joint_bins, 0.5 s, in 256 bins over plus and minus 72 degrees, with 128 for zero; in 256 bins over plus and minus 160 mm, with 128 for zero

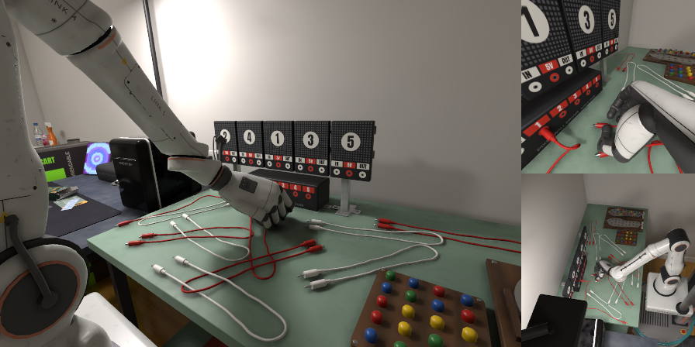R joints -15 1 138 -92 44 158, 587 -1 782, 54 15 -82, 25 -97 -1, 7, tips 25 47 154, 25 87 157, 9 62 105, -14 57 94, -31 55 84. Torso joints 328. Base. Camera 47 -379 1097, 77 58 -28, 59 -81 -6

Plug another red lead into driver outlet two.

128 129 126 129 128 127 21 128 127 128 128 128 128 128 128 128 128 128 128 128 128 128 128 128 128 128
